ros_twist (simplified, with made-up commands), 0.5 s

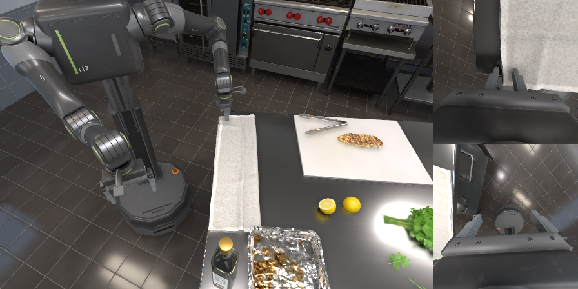R 600 8 194, 0 0 -100, 0 -100 0, 110. L 187 485 24, 1 10 -99, 91 -41 -3, 30. Camera 1060 115 834, -64 23 -73, 35 94 -1

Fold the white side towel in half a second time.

right_twist: {linear: {x: 0.000, y: 0.000, z: 0.000}, angular: {x: 0.00, y: 0.00, z: 0.00}}
right_gripper: {position: 0.110}
left_twist: {linear: {x: 0.000, y: 0.007, z: 0.089}, angular: {x: -0.01, y: -0.05, z: -0.01}}
left_gripper: {position: 0.030}
